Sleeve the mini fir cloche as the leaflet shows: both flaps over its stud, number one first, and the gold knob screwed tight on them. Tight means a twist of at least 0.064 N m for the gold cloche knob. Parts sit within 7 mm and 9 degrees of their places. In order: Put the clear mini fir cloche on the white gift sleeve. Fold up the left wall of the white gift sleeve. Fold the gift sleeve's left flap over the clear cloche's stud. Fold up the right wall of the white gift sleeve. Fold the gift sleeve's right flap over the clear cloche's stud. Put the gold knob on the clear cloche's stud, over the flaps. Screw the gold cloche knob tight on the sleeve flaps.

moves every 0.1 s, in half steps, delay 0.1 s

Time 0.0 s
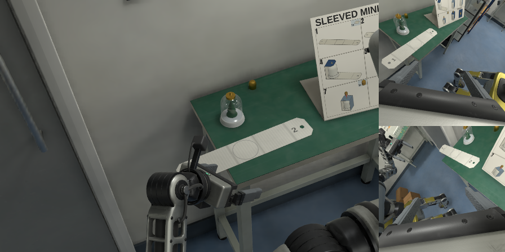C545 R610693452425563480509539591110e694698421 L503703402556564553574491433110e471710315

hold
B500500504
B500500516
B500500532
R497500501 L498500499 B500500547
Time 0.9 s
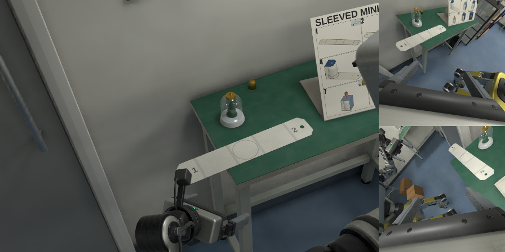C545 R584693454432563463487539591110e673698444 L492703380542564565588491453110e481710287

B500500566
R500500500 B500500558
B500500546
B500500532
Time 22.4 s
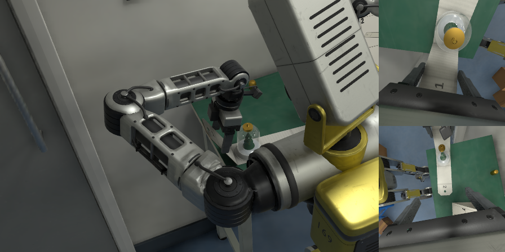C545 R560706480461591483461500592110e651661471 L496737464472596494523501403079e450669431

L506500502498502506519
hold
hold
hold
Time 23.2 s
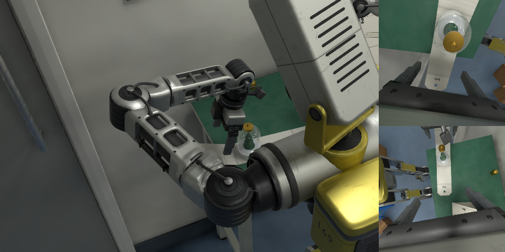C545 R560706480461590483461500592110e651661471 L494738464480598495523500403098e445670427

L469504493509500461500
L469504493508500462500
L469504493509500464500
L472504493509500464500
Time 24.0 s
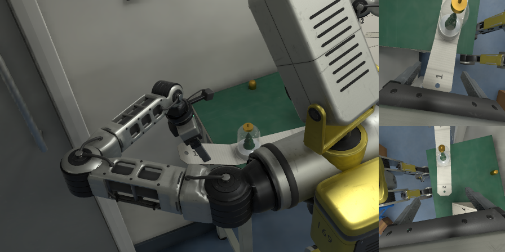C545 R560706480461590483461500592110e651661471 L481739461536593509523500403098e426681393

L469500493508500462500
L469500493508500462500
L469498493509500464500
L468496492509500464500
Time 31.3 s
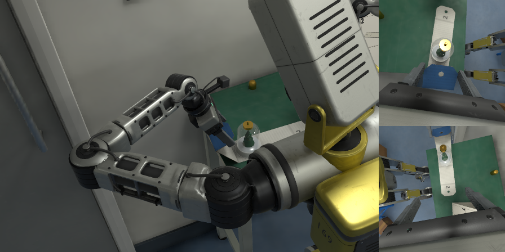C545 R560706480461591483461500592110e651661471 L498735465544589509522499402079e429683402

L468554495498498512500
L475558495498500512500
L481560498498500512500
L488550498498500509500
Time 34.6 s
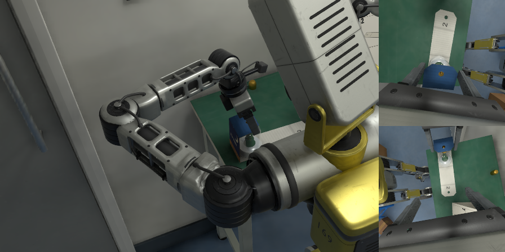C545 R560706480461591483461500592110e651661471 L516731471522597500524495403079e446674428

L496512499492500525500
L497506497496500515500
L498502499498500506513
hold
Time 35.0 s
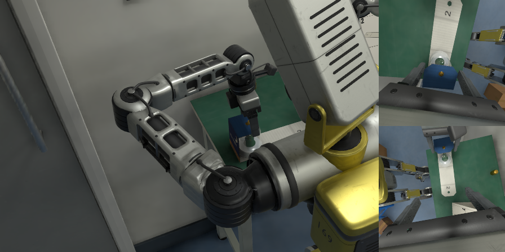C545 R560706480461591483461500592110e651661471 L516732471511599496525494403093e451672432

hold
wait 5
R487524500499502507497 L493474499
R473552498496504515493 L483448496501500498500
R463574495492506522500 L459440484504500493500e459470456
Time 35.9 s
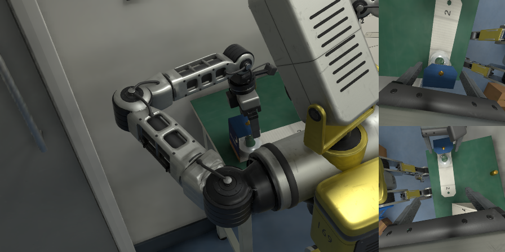C545 R558709480458589483462500593103e651663471 L515728471511599496525494403092e449669431

R456584497490508528496 L436446471506498487504
R451588496490508531500 L421454464508496484500
R453590497491508529497 L415460461508496484500
R457590498491506526500 L417464460506496484500
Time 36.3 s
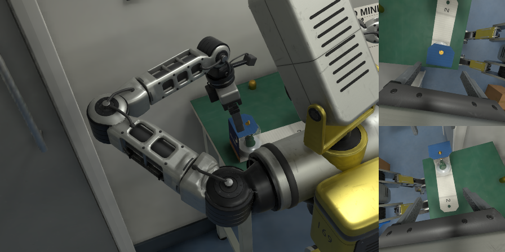C545 R548727480440577479467500594096e650672474 L501717465520598502526497403096e435668412

R464592499492506525500e478544521 L417464460506496484500
R477586499494504516500 L417464460507496485500
R492574501498502506497 L417464460507498485500
R497556503 L424466463506498487500
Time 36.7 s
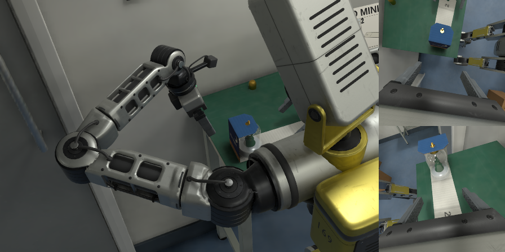C545 R542746479429567478470500595093e645681478 L482709456532594508528499404096e426671389

R499542502 L436472471506498487500
R500530500 L453480479503498490500
R502524501 L467486486502498494500
R502514501 L485492493
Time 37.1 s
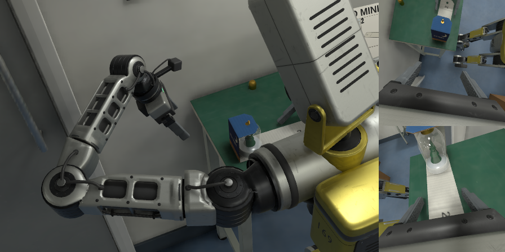C545 R542754479429567478470500595093e644684479 L470704450540591512530500405096e424673377

R500510500501500498503
L499502502
R503510497501500498472
hold
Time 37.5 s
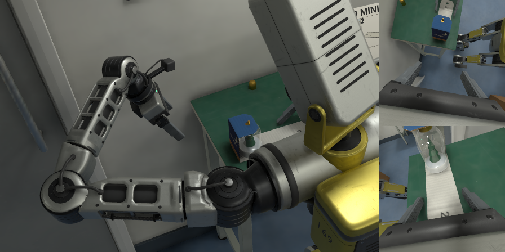C545 R542754480429567478470500596096e644685479 L469703450540591513530500405096e424673377

R501510498
hold
hold
hold
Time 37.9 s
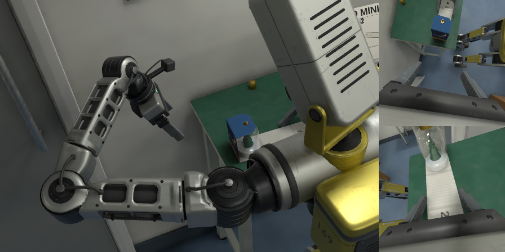C545 R542754479429566478470500595079e644685479 L469703449540591513530500405096e424673377

hold
R497498500505500488500
R497486497506502477500
R495476496510502469500e467446522
R495474496511502465500e462458521
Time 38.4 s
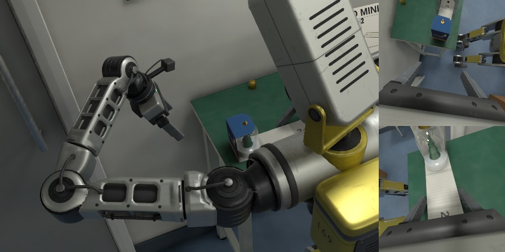C545 R541752479439577482471500596079e639677482 L468703450540591513530500405096e424673377

R494476495511502465500e454466522
R491478495511504465500
R488478495511504465500
R488478495509502464500
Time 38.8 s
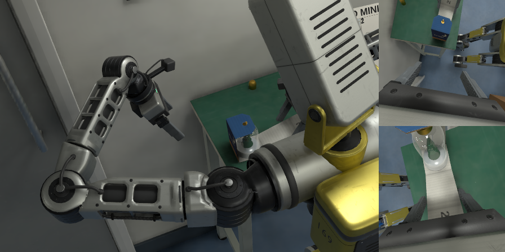C545 R540747478461592490473499596079e627668487 L469703450540591513530500405096e424673377

R487478494509502464500
R485480493509502464500
R484482494509502464500
R482484493508502465500
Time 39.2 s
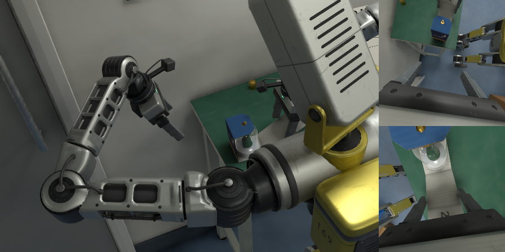C545 R537743477488599497475500597079e609659490 L469703450540591513530500405096e424673377

R481484492508504465500
R479486493509504464500
R479488493511502465500e406478482
R479490493510502466500e405486476
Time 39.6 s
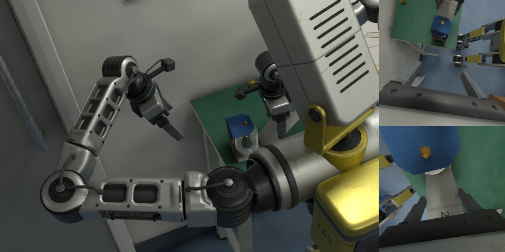C545 R533739475515599504477500597079e588654487 L469703450540591513530500405096e424673377

R477492494510502466500
R477494494508502468500
R485498496505502481500
R496502499502500494519
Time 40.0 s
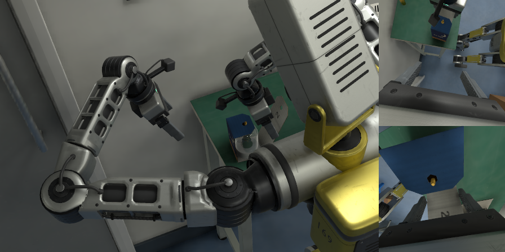C545 R528737474537593509478500597079e571654482 L468703450540591513530500405096e424673377

hold
hold
hold
R503502503500502503500
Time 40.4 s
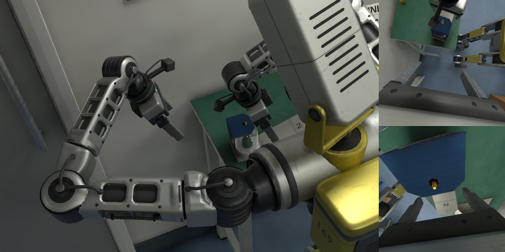C545 R528738474537593509478499597098e571654482 L469703450540591513530500405096e424673377

R512504505496500515500
R523504506493500528500
R529504506492500535500
R529504506494500536500
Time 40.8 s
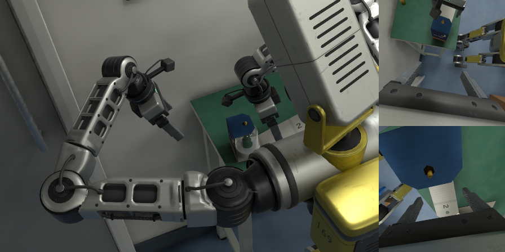C545 R533739475520598505478499598098e585653486 L469703450540591513530500405096e424673377

R528502507492500535500
R529502506491500536500
R529502506491500536500
R529502506492500535500
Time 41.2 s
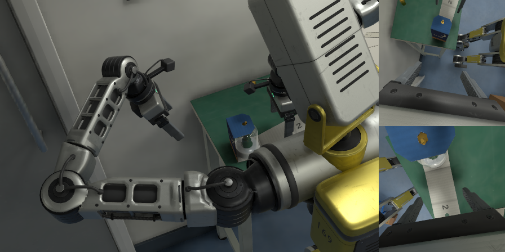C545 R539739476493600499478499598098e608656489 L469703450540591513530500405096e424673377

R528502507492500535500
R529502506492500535500e602530480
R529500506492500535500
R529498506492500535500
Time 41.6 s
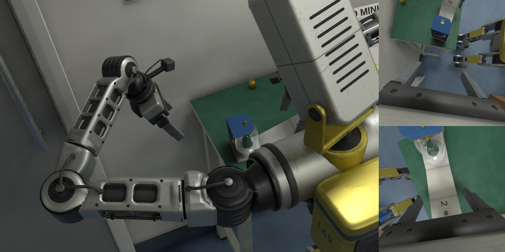C545 R545739478467594493478499598098e630662485 L469703450540591513530500405096e424673377

R529500506490500534500
R529498506490498534500
R528498507492500535500
R528496507492500535500
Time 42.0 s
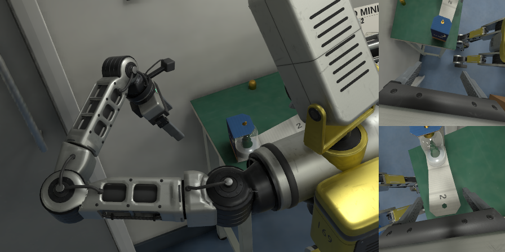C545 R551739479444582488478500598098e650672474 L469703450540591513530500405096e424673377

R529496506492500535500
R531496507492500535500
R532496508492500535500
R531496507493498533500
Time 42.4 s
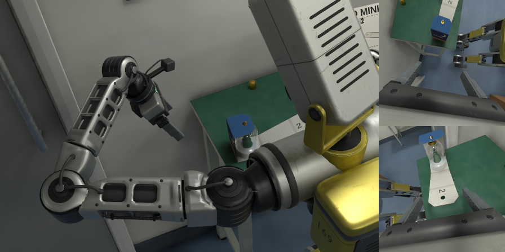C545 R558738480425564483478500598098e661680462 L469703450540591513530500405096e424673377

R517498504498498522500
R506498502
hold
R500500500500500500500
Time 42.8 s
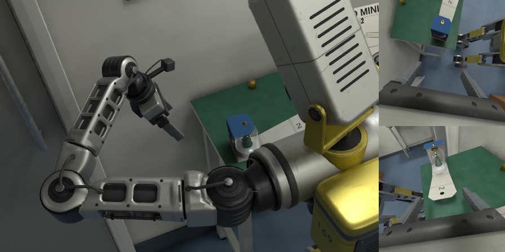C545 R560737481419556482478499597098e664681459 L469703450540591513530500405096e424673377

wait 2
R488510495497500500503
R475520492497500500497
R474522494
R480516496
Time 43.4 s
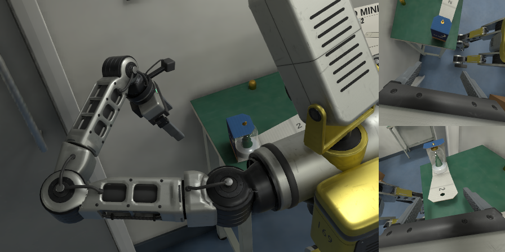C545 R557740480419556481478500597095e661681463 L469703450540591513530500405096e424673377

R490508497500500500497
hold
R498500499
R500500500500500500497
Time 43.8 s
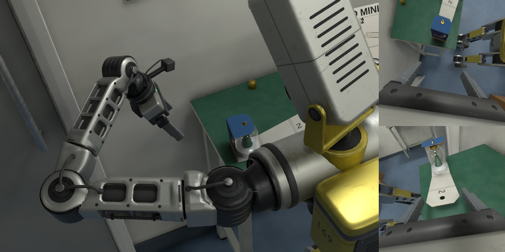C545 R555742480419556481478500597092e660682464 L469703450540591513530500405096e424673377

hold
R500500500500500500497
hold
R500500500500500500497
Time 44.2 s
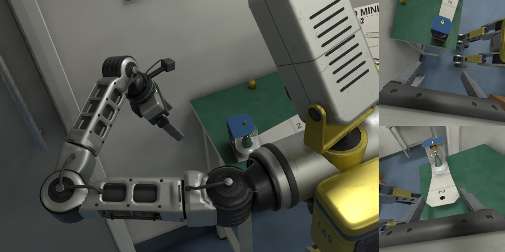C545 R555742480419556481478500597086e660682464 L469703450540591513530500405096e424673377

hold
R500500500500500500497
hold
R500500500500500500497
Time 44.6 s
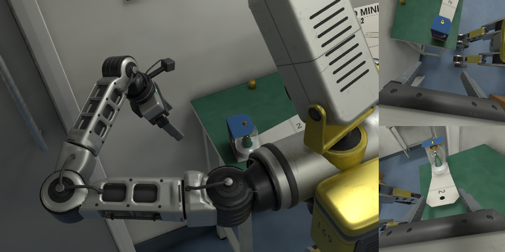C545 R555742480419556481478500597079e660682464 L469703450540591513530500405096e424673377

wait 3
R496492499502500488500
R491482498505500478500
R485476496507500469500
R484476494508500462500
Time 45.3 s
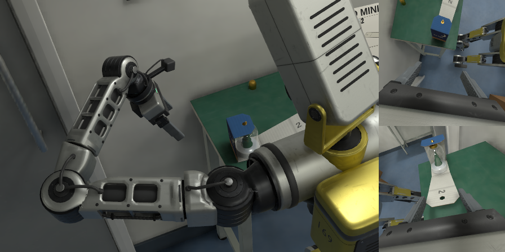C545 R553739479428567483478500598079e658678467 L469703450540591513530500405096e424673377

R483476496509500461500
R480476496508500462500
R480476496508500462500
R478478495509500461500
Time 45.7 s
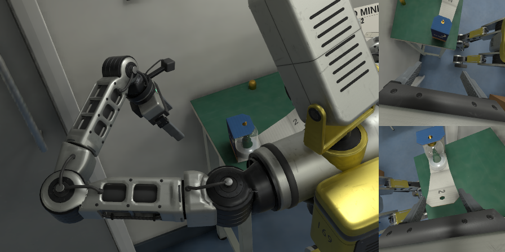C545 R550734479447584488478501598079e646668477 L469703450540591513530500405096e424673377

R475478495509500461500
R475480495508500462500
R474482494509500464500
R474484494509500464500e398444517
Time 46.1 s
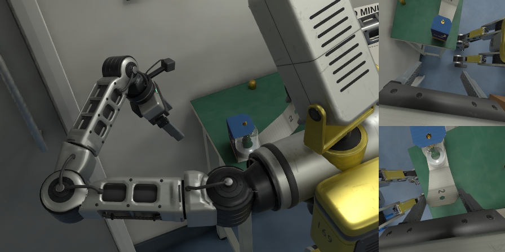C545 R545729478474596494478500598079e626656485 L469703450540591513530500405096e424673377

R472486493508500462500e394448509
R471488494508500462500e392458502
R471488494509500464500
R471490494508498465500
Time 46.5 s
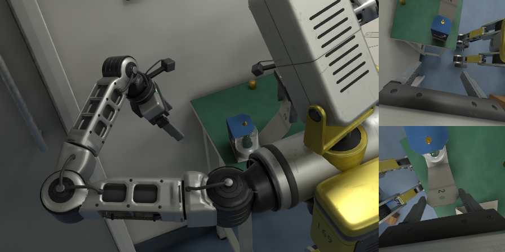C545 R539726476502600500478501598079e603646485 L469703450540591513530500405096e424673377

R471492494508500465500
R469494493508500465500
R465498492505500478500
R464504491501498496500
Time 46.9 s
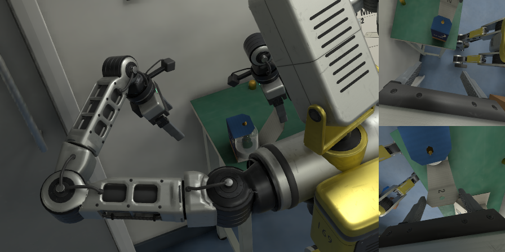C545 R533723475528596506478500598080e582644481 L469703450540591513530500405096e424673377

R465508492497498513500
R467510493494500526500
R471510494492500535500
R478510495491500536500
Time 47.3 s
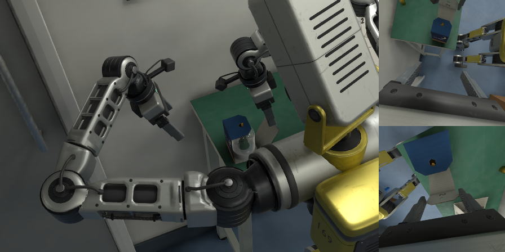C545 R525725473517598504478500598080e584646483 L469703450540591513530500405096e424673377

R483512496491500536500
R485512496489500538500e558516517
R490510497489500538500
R496508499491500536500
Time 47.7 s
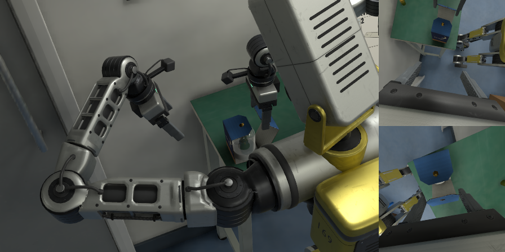C545 R522727472489599498478500598080e596650487 L469703450540591513530500405096e424673377

R498508499491500536500 L500500500
R501506498491500536500
R506504499491500536500
R509506502490498534500
